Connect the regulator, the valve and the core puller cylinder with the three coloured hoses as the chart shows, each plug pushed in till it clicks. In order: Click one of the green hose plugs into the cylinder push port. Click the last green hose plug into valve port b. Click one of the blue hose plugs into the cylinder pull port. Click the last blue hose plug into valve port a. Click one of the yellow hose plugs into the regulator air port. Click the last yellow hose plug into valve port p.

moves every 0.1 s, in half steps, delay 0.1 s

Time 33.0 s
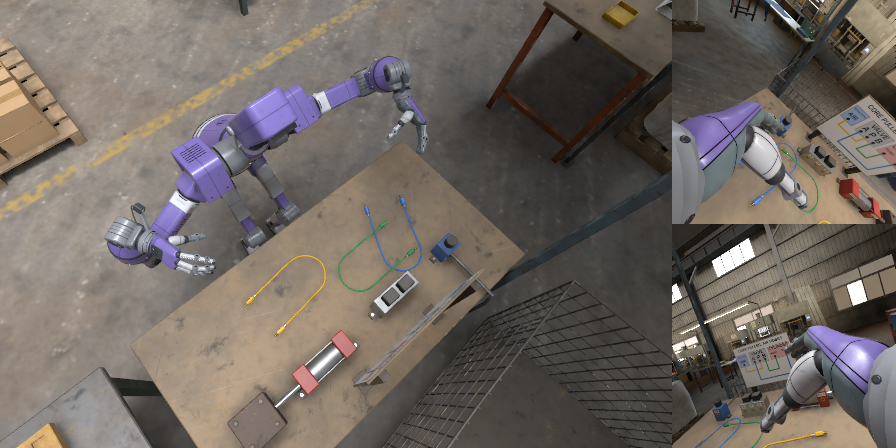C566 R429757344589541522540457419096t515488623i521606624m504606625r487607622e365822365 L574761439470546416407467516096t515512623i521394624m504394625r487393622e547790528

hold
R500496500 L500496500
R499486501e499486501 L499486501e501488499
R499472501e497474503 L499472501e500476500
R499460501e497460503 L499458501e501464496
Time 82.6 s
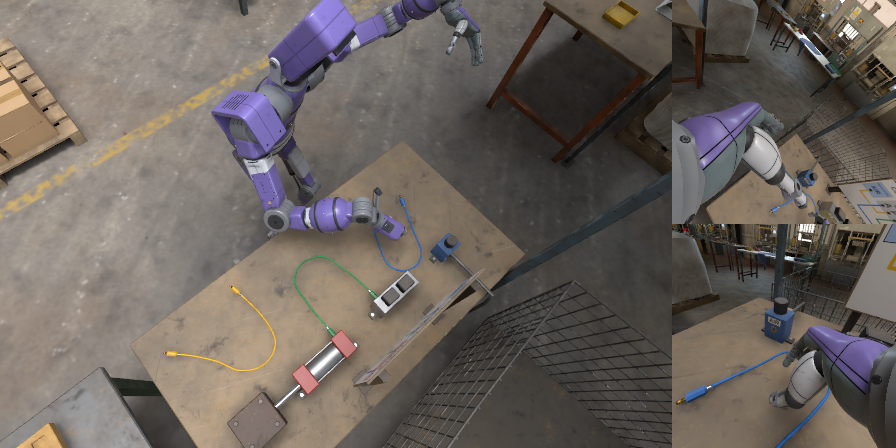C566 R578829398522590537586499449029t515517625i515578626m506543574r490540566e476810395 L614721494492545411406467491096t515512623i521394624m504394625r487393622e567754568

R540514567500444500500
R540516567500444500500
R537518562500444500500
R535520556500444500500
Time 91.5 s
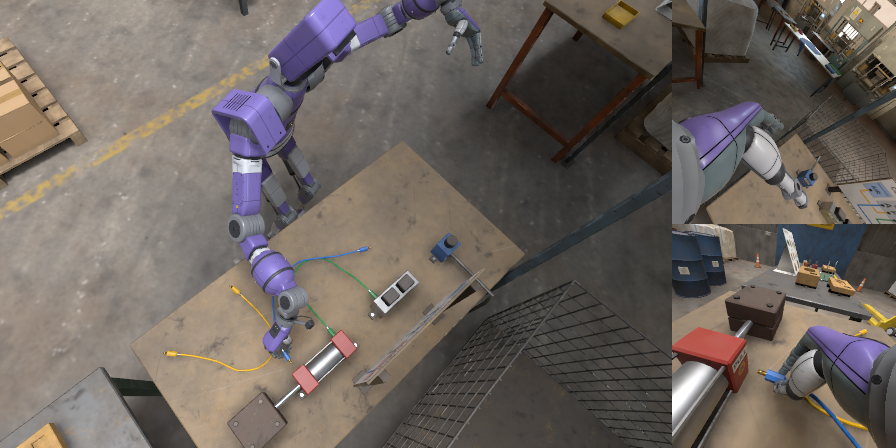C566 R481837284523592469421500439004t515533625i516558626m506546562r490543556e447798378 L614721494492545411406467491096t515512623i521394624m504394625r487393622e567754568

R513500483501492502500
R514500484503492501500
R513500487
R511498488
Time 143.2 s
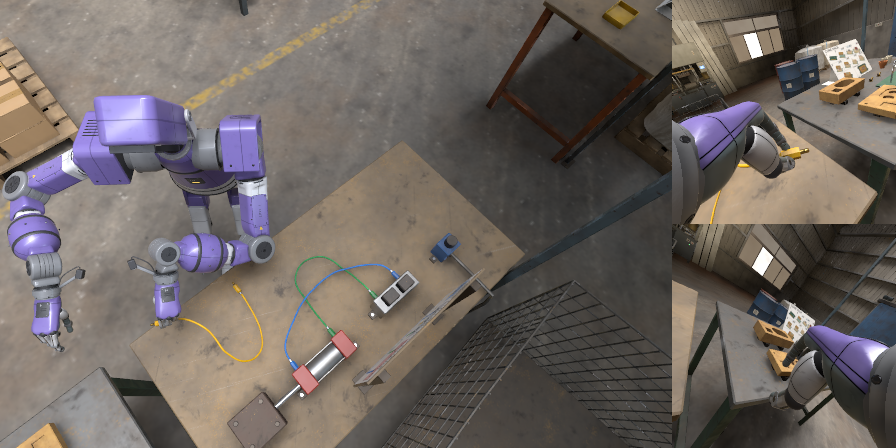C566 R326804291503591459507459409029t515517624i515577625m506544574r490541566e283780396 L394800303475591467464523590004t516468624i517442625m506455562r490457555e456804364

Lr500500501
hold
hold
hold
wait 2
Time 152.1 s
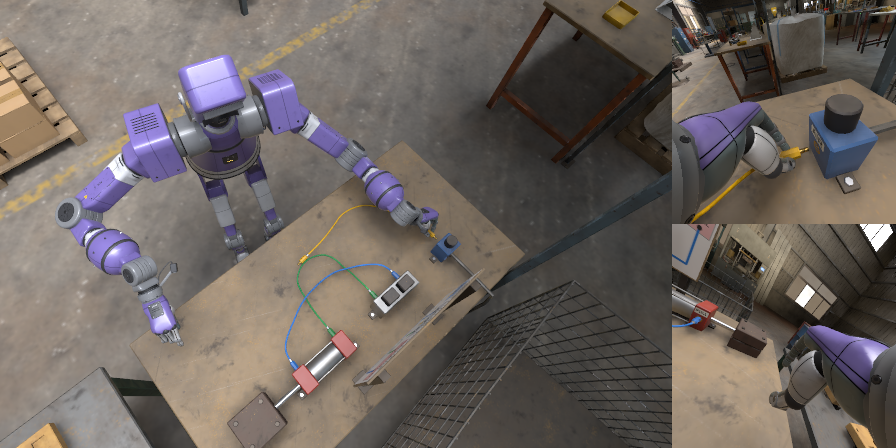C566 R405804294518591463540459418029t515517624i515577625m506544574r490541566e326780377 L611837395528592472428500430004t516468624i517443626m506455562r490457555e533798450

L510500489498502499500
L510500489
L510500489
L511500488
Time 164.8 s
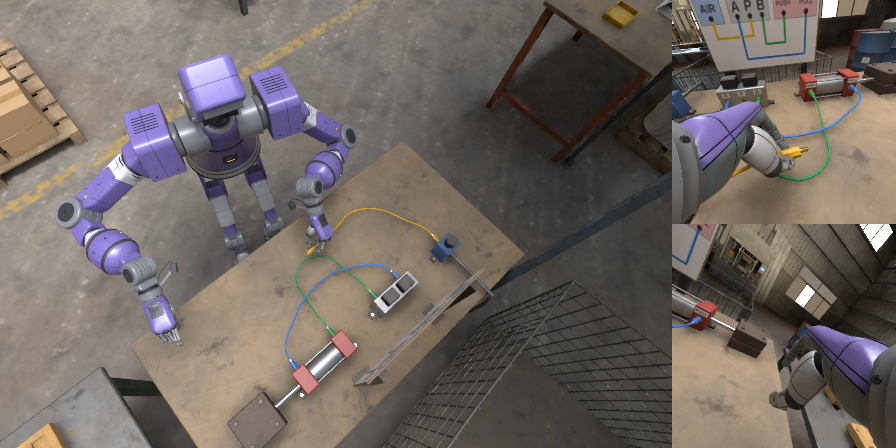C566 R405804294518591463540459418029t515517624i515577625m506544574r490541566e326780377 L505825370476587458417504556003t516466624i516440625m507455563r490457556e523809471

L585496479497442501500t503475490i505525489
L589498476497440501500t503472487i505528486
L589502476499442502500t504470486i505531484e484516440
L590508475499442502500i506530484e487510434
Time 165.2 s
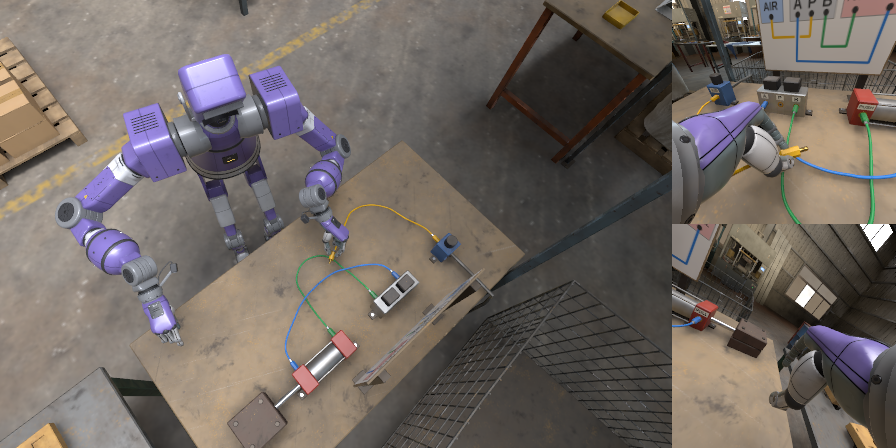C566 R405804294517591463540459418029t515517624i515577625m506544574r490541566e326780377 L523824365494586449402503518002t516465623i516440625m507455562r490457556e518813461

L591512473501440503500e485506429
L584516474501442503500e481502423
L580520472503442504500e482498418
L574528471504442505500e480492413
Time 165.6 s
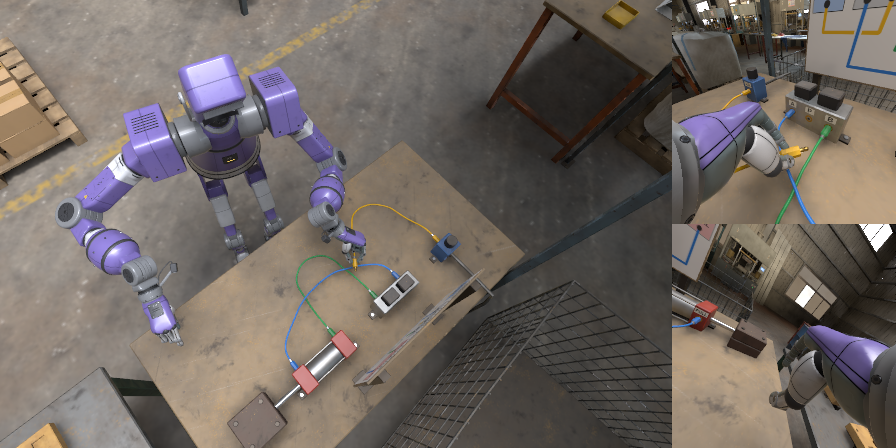C566 R405804294517591463540459418029t515517624i515577625m506544574r490541566e326780377 L542827360512586451403500476002t516465623i516440625m507455562r490457556e515814445

L563530470504442505500e479484410
L551534472505446503500
L538534475505452503500
L524528481505462503500
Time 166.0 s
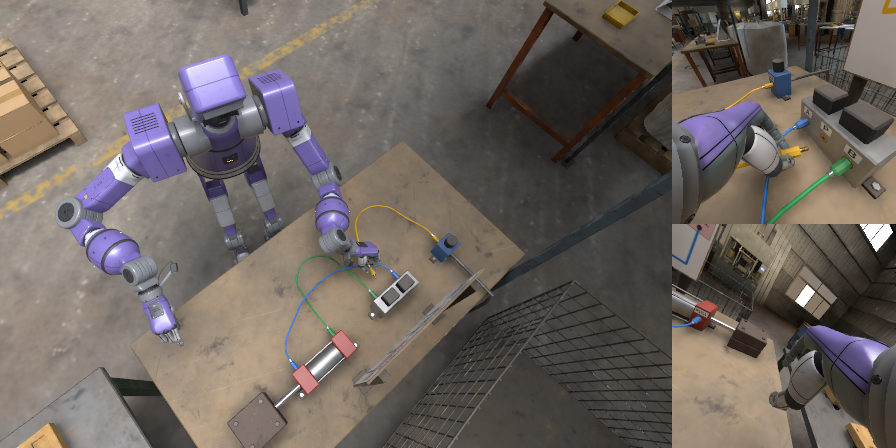C566 R405804294517591463540459418029t515517624i515577625m506544574r490541566e326780376 L555834355527588462419499441002t516465623i516440625m507455562r490457556e510810428

L515520485504474502500
L506512492503486499500
Lt503477490i504524489
L500500500500500500500t502485495i503516494m500500499r500499499
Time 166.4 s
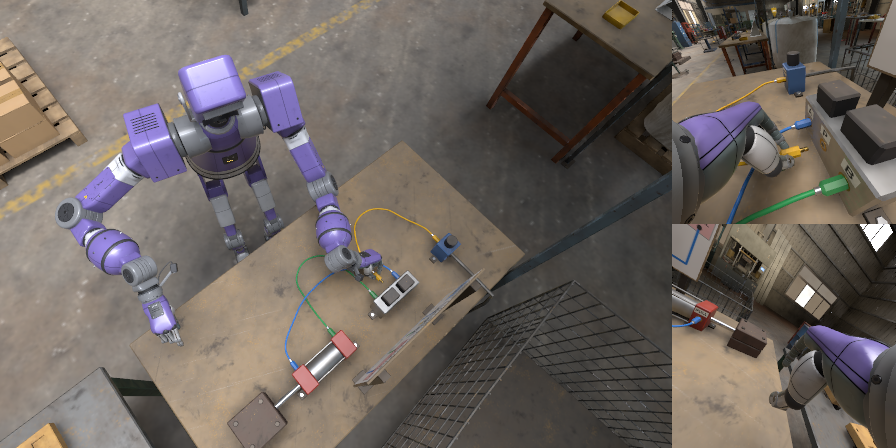C566 R405804294517591463540459418029t515517624i515577625m506544574r490541566e326780376 L558838352532590469430500429002t516465623i516440625m507455562r490457556e508807421

Lt502488496i502513495
hold
L505500494502498501500m500500501r500501500
L511498488
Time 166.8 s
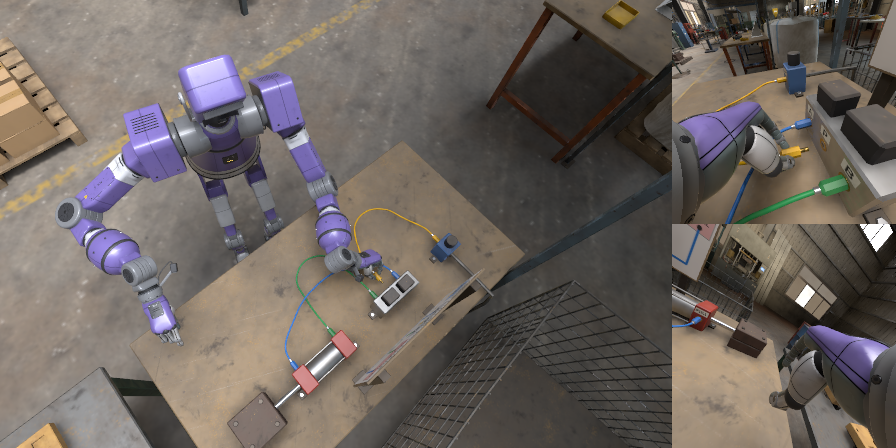C566 R405804294518591463540459418029t515517624i515577625m506544574r490541566e326780377 L558837352531590469430500429003t516466624i517440625m507455562r490456555e508807421

L514498482502498501500
L511500483500498500500
L510498485500498500500
L511498488
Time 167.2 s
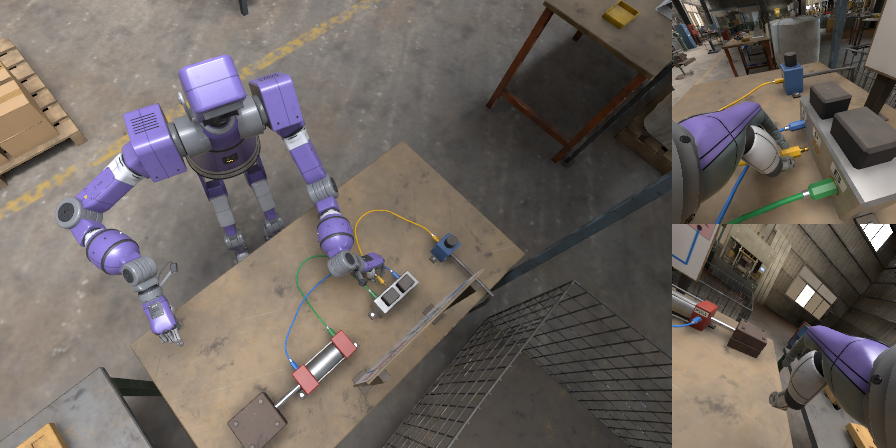C566 R405804294517591463540459418029t515517624i515577625m506544574r490541566e326780377 L560837349532590470431500427003t516466624i516440625m507455563r490457555e508803416

L510500489
L509502491
L510500489
L510498489
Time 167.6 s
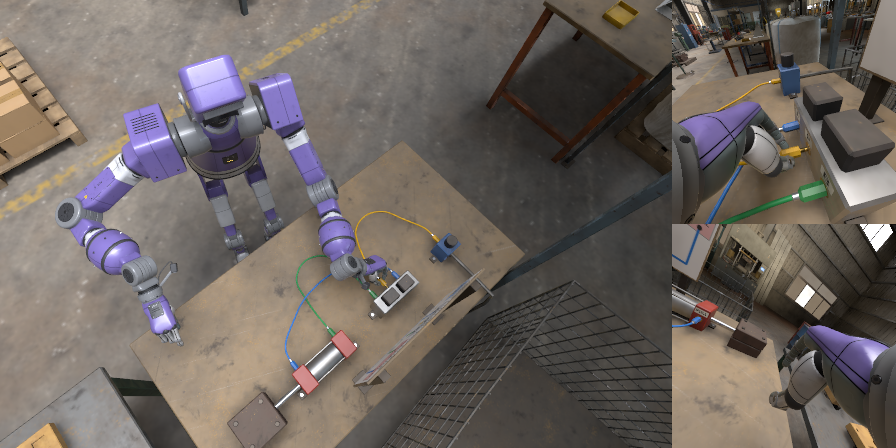C566 R405804294518591463540459418029t515517624i515577625m506544574r490541566e326780377 L562837347532590470431500427003t516466624i516440625m507455563r490457555e508801414

L507498490t503485495i502515494r500500501
Lt505482494i503519493
Lt506479492i504522491
Lt506476490i504525489
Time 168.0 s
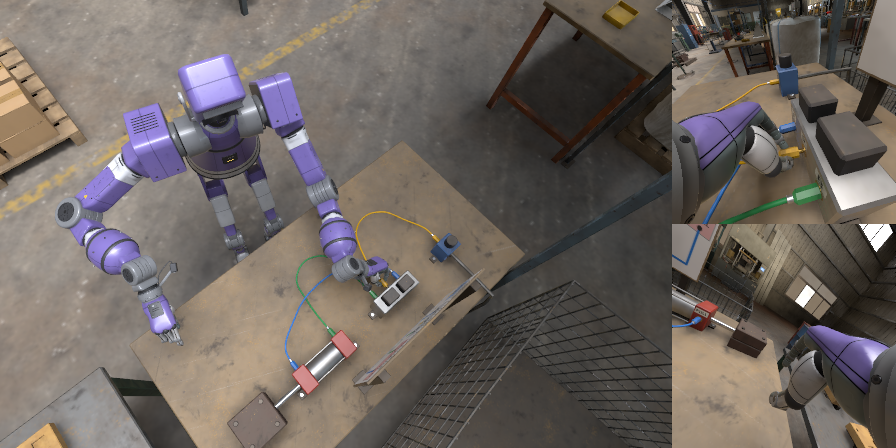C566 R405804294518591463540459418029t515517624i515577625m506544574r490541566e326780377 L563837346532590471431500427003t514465623i516440625m507455563r490457556e508800413

Lt505473488i503529486
Lt505471486i501532483
Lt507466482i505536479
L499502493t509459475i509541473
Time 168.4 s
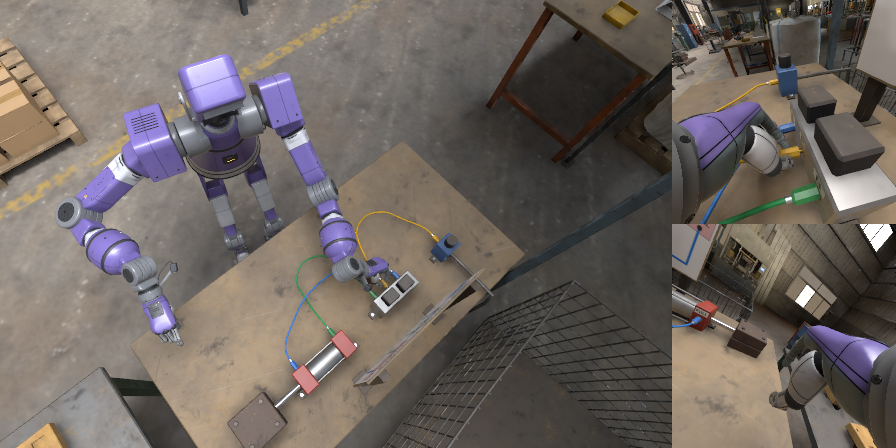C566 R405804294518591463540459418029t515517624i515577625m506544574r490541566e326780377 L563837345532590470431500427002t514464623i516440625m507455563r490457556e508800413

L501500489t510458474
L502500483i510542472
L504498479t509460475
L505498478t509462477i511545470
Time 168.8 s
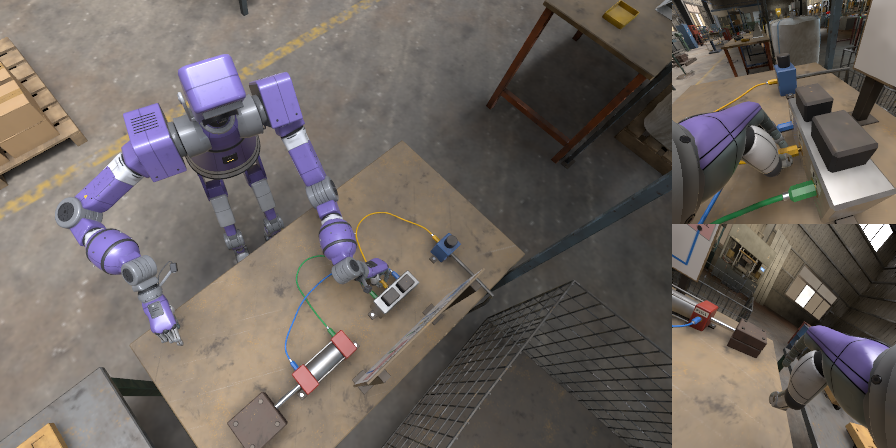C566 R405804294518591463540459418029t515517624i515577625m506544574r490541566e326780377 L563837344532590471432500427000t515460622i515437625m507455563r490457556e508798410

L506498476t509466479i512548468
L506498476t509469481i512551468
L507498474t507467478i511550471
L507498474
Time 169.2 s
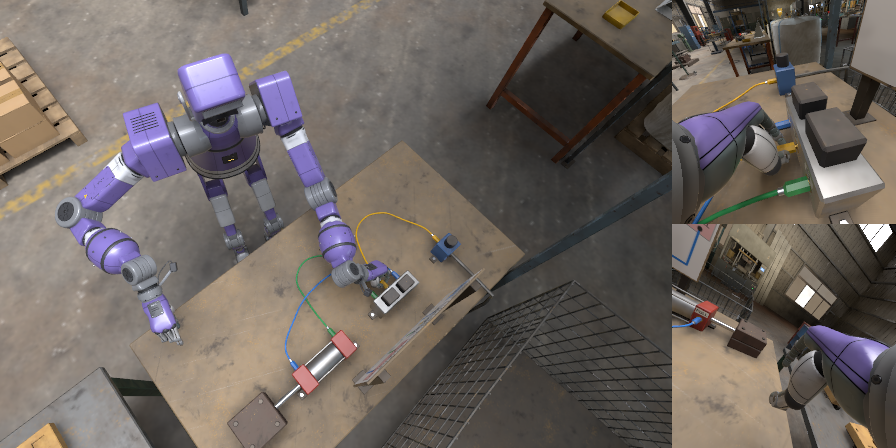C566 R405804295518591463540459418029t515517624i515577625m506544574r490541566e326780376 L563837342532591472432501426000t514455620i514431625m507455563r490457556e507796408

L507498474
L504496479t508473482i512554470
L501496480
hold
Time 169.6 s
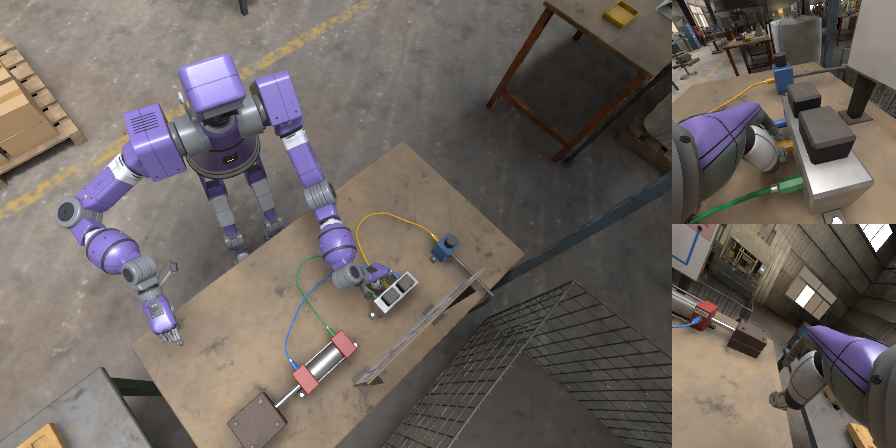C566 R405804295518591463540459418029t515517624i515577625m506544574r490541566e326780376 L563838341532591472433501426000t512450617i514427625m507455563r490457556e506794406

hold
hold
L508496493t504487493i505532491
L512496504t500501500i500501500
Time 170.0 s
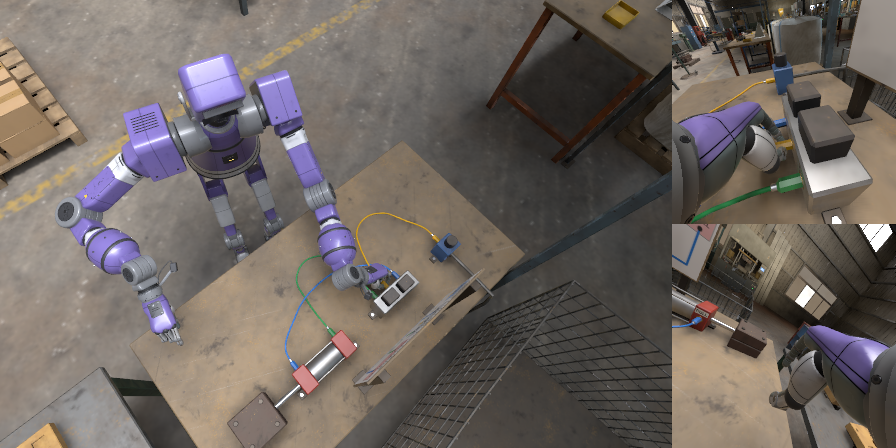C566 R405804295518591463540459418029t515517624i515577625m506544574r490541566e326780377 L563837341532590472433501426000t512450618i514426625m507455563r490457556e506794406

L515496510i500499500
L515498515t501499499i500497500
L511498514t502499499i500496500
L507494513t503498498i500496500
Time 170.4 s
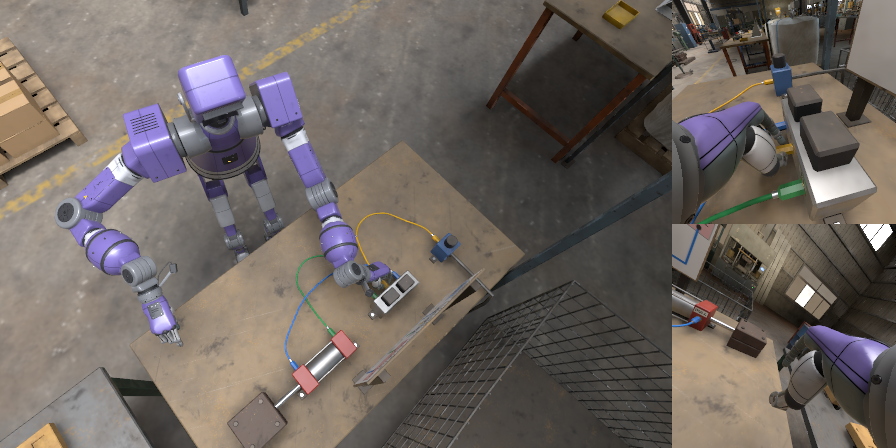C566 R405804294518591463540459418029t515517624i515577625m506544574r490541566e326780377 L564837342531590470431500427003t510458620i514425625m507455563r490457556e508797409

L502482510t503512502i500492500m500501504r500501504
L498472512502502501500t505524503i501493500m500501506r500502506
L495468513504512500500t505528504i501496500m500500506r500503507
L494470512509526500500t502516503i501501500m500500506r500501505e523516534
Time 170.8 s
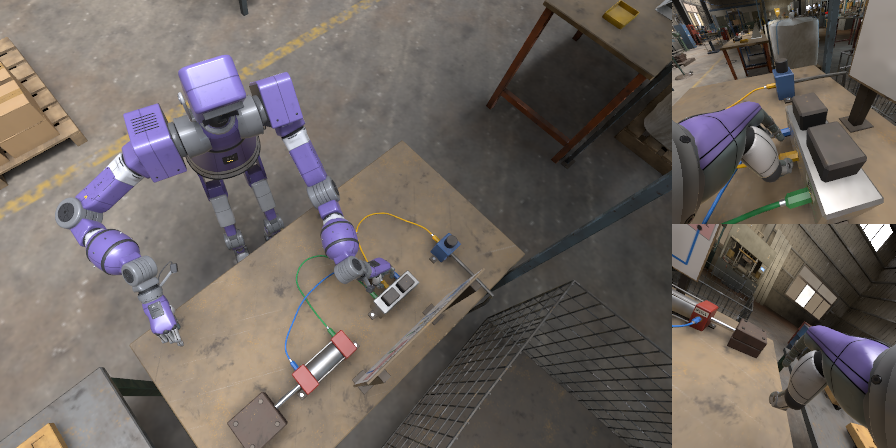C566 R405804294518591463540459418029t515517624i515577625m506544574r490541566e326780376 L564832345531590470429501430027t515478623i515417625m507456568r490459562e509799412

L490468515513540500500t500505501i500504500m500500505r500500504e530520547
L486466522517548498500i500505500m500501504e533520558
L480464530518554496500i500504500r500500502
L475464535516554495500
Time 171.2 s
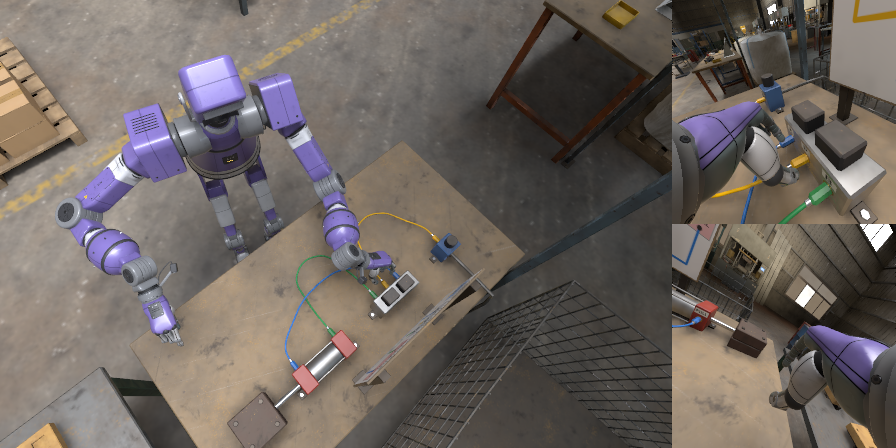C566 R405804294518591463540459418029t515517624i515577625m506544574r490541566e326780377 L561825349523593472411508456029t515484624i515422625m507457573r490459566e516803423

L472466542517554493500
L469468547515554492500m500500501
L465470554514554489500
L462468559514552489500e541494591
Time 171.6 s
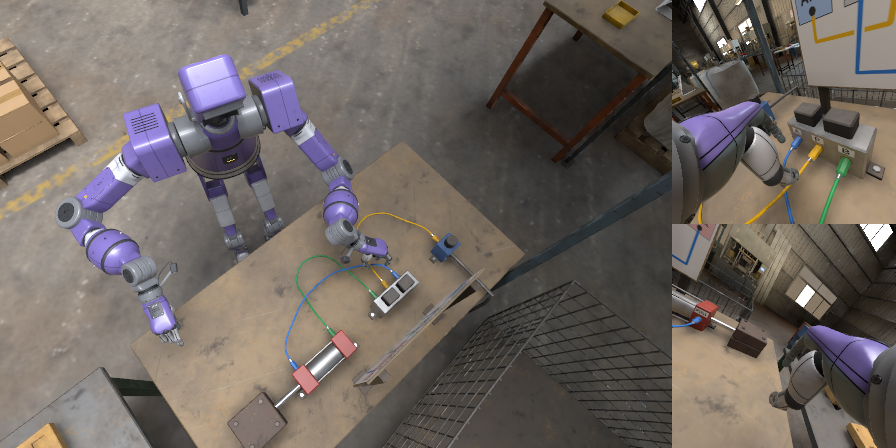C566 R405804294518591463540459418029t515517624i515577625m506544574r490541566e326780377 L554819359518595474402518494029t515484624i515423625m507457574r490460566e523805440

L461466563513550489500
L461464563510544489500
L466466552506532492500
L476472537505520496500
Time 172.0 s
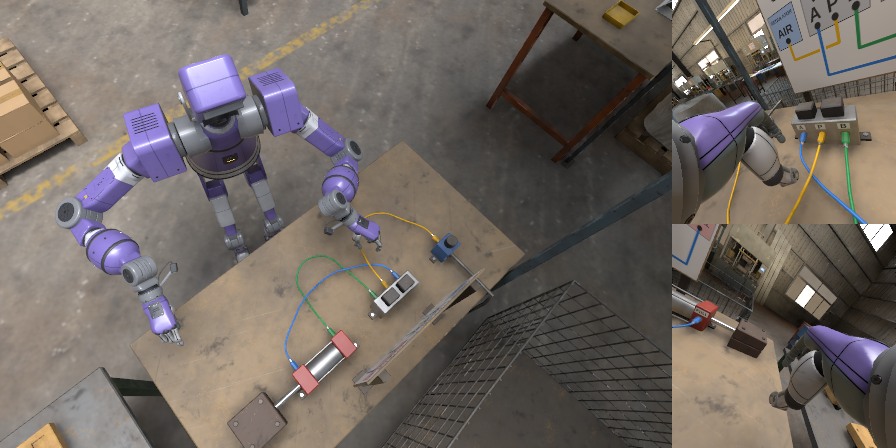C566 R405804294518591463540459418029t515517624i515577625m506544574r490541566e326780377 L546811371519595475407525526029t515483624i515423625m507457574r490460566e530802457

L488482519503510499500
hold
hold
L500500500
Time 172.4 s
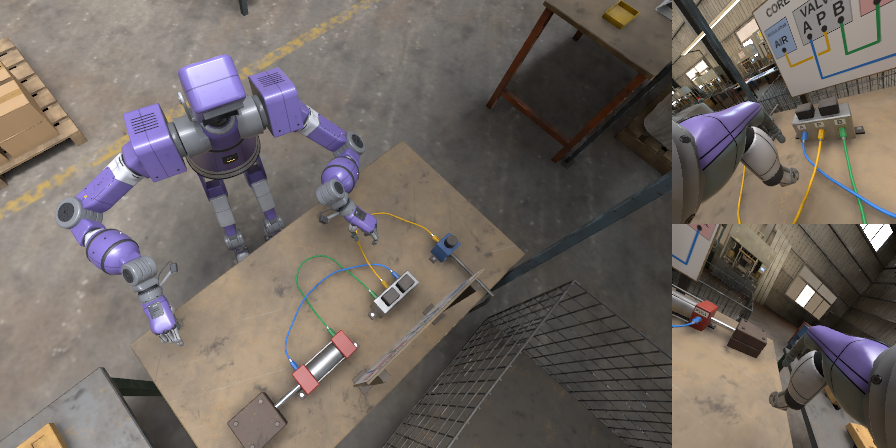C566 R405804294518591463540459418029t515517624i515577625m506544574r490541566e326780377 L545809373518595476408525531029t515483624i515423625m507457574r490460566e531801460

L500500500
hold
hold
hold
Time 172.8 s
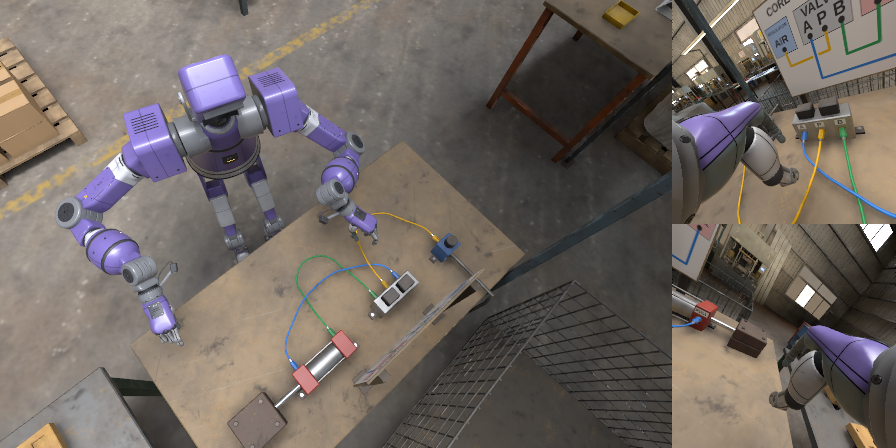C566 R405804294518591463540459418029t515517624i515577625m506544574r490541566e326780377 L545809373518595476408525530029t515483624i515423625m507457574r490460566e531801459

hold
hold
hold
hold
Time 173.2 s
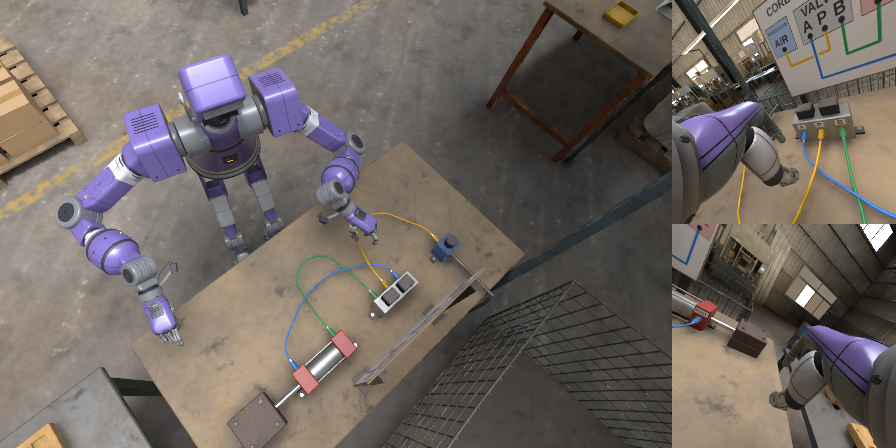C566 R405804294518591463540459418029t515517624i515577625m506544574r490541566e326780377 L545809373518595476408525530029t515483624i515423625m507457574r490460566e531801459

done
